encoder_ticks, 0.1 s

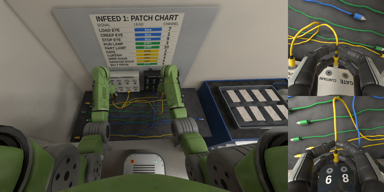R joints -7 2 49 55 129 135 51, 542 -139 97, 0 0 -100, 8 100 0, 0, tips 19 -7 144, 18 5 143, -18 11 144, -18 -12 144. L joints 5 2 43 64 126 141 45, 530 236 95, 0 0 -100, -24 97 0, 0, tips 19 9 144, 18 -4 144, -18 -11 144, -18 12 145. Torso joints 817. Base. Head 0 57. Camera 103 1 790, 54 0 -84, 0 -100 0
1966,2076,2605,2673,3520,3588,2630,0,19,-7,144,18,5,143,-18,11,144,-18,-12,144,2104,2067,2543,2777,3476,3648,2555,0,19,9,144,18,-4,144,-18,-11,144,-18,12,145,817,0,0,2048,2048,2700

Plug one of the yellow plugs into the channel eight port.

1947,2121,2561,2656,3538,3560,2604,0,19,16,130,18,-28,120,-18,-25,120,-18,25,120,2096,2078,2553,2734,3509,3603,2494,0,19,-15,129,18,29,119,-18,26,120,-18,-26,120,817,0,0,2048,2048,2700
